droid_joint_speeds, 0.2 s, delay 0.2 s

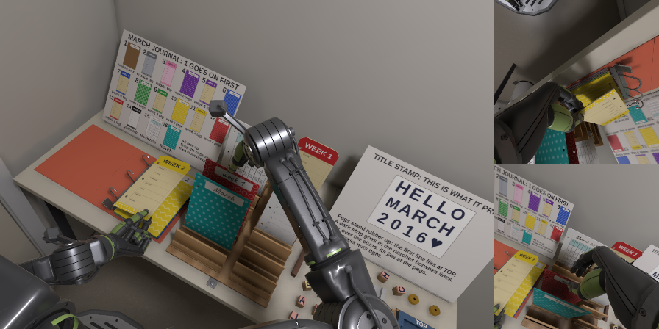R joints 82 53 -71 110 71 -76 63, 504 -176 262, -11 27 -96, 99 -2 -12, 15, tips 15 32 124, 23 62 125, 6 62 125, -10 40 66, -21 39 59. L joints -8 3 -53 117 141 70 55, 376 -15 66, 100 -3 -3, 3 19 98, 0, tips 15 -39 124, 25 -50 125, 6 -50 125, -10 -42 56, -22 -42 51. Torso joints 460. Base. Camera 63 -296 824, 62 13 -77, 42 -89 19

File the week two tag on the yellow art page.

[-0.11, 0.03, -0.04, 0.07, -0.10, 0.09, 0.05, 0.84, 0.000, 0.000, 0.000, 0.000, 0.000, 0.000, 0.000, 0.000, 0.000, 0.000, 0.000, 0.000, 0.000, 0.000, 0.000, -0.04, 0.13, 0.02, -0.06, -0.03, -0.23, 0.13, 1.00, 0.000, 0.000, 0.000, 0.000, 0.000, 0.000, 0.000, 0.000, 0.000, 0.000, 0.000, 0.000, 0.000, 0.000, 0.000, 0.000, 0.000, 0.000, 0.00]
